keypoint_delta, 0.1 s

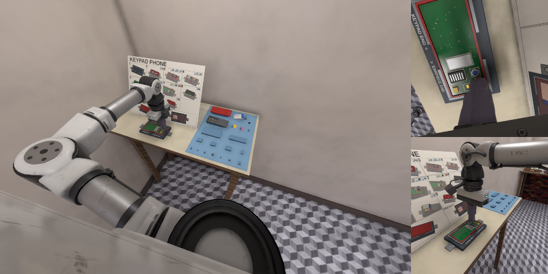R -213 501 493, 0 100 1, 35 -1 94, 0. Camera 532, 0 77 64, 100 0 0

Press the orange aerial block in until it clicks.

R500508500498500496502500504
